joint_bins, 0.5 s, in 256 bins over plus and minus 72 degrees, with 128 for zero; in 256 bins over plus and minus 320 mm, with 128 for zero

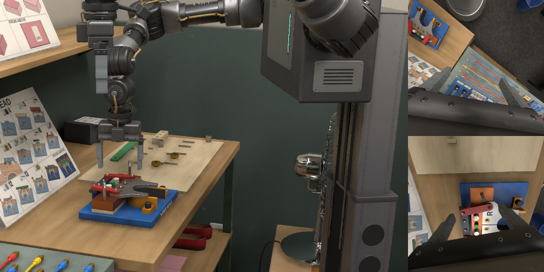R joints 83 19 -109 89 -68 -6 81, 523 -158 101, 0 0 -100, -98 20 0, 97. L joints 128 25 -128 88 -72 35 147, 572 273 421, 0 0 -100, 0 100 0, 110. Torso joints 865. Base. Camera 580 1498 665, -17 -95 -28, -99 16 3

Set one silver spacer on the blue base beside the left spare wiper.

132 161 124 152 130 124 118 133 128 128 128 128 128 128 128 255 129 128 128 128
